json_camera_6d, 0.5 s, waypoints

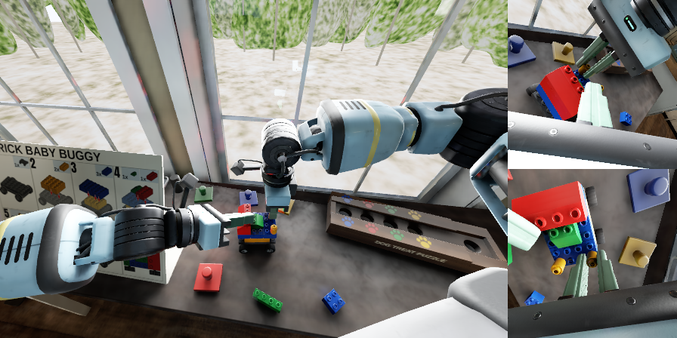R 48 108 479, 0 74 67, -1 -67 74, 14. L -14 112 421, 81 4 58, 57 12 -81, 0. Base. Camera 1290, 0 -74 -67
{"right": {"position": [0.048, 0.108, 0.479], "rotation": [-1.000, 0.007, -0.011, -0.013, -0.669, 0.743], "gripper": 0.014}, "left": {"position": [-0.014, 0.112, 0.421], "rotation": [0.099, -0.992, -0.078, 0.572, 0.121, -0.811], "gripper": 0.000}, "base": [0.000, 0.000, 0.000]}

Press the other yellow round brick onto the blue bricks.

{"right": {"position": [0.048, 0.109, 0.480], "rotation": [-1.000, 0.001, -0.014, -0.011, -0.670, 0.742], "gripper": 0.000}, "left": {"position": [-0.013, 0.115, 0.423], "rotation": [0.104, -0.992, -0.069, 0.573, 0.117, -0.811], "gripper": 0.000}, "base": [0.000, 0.000, 0.000]}
